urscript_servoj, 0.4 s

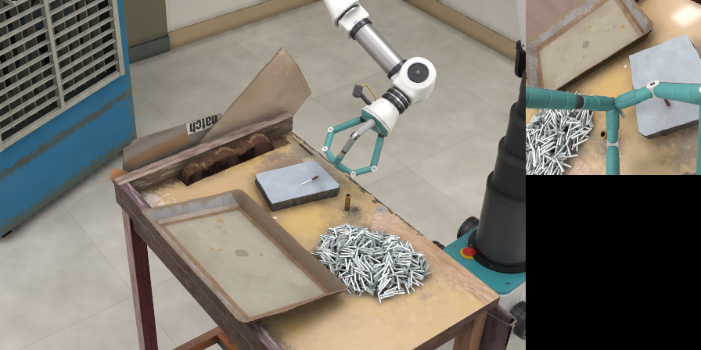R joints 71 45 -120 124 -11 -82 -93, 588 -127 86, 86 -4 -51, -47 -44 -77, 1, tips 0 -5 166, 8 4 167, -6 2 167. Torso joints 379. Camera 1634 911 1225, -50 -61 -62, -77 64 1
servoj([1.2397, 0.7811, -2.0927, 2.1712, -0.1857, -1.4324, -1.6303])
rq_move(254)
set_thumb([0.000, -0.005, 0.166])
set_index([0.008, 0.004, 0.167])
set_middle([-0.006, 0.002, 0.167])
set_torso([0.379])

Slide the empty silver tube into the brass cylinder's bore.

servoj([1.1308, 0.5997, -2.1523, 1.9673, -0.5184, -1.6249, -1.4990])
rq_move(255)
set_thumb([0.000, -0.002, 0.164])
set_index([0.004, 0.002, 0.165])
set_middle([-0.002, 0.001, 0.165])
